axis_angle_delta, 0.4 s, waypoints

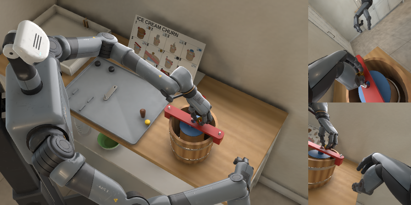R 692 -237 244, 5 49 -87, 68 62 38, 39, tips 17 19 124, 26 75 125, 6 75 124, -13 40 67. L 630 23 242, 2 0 -100, -67 74 -1, 16, tips 17 -33 122, 25 -62 124, 6 -69 125, -14 -43 56. Base. Camera 260 -834 1572, 13 59 -79, 97 -23 -2

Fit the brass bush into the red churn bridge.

right position: 0.2 0.1 -0.1; rotation: -0.14 0.99 0.01 0.1; gripper: 3.9; thumb: 0.0 0.0 0.0; index: 0.0 0.0 0.0; middle: 0.0 0.0 0.0; ring: 0.0 0.0 0.0
left position: 0.2 0.0 -0.8; rotation: -0.02 0.01 1.00 11.4; gripper: 0.2; thumb: -0.2 -0.1 0.0; index: 0.0 0.1 0.0; middle: 0.0 0.5 -0.1; ring: 0.0 0.0 0.1
base: 0.0 0.0 0.0
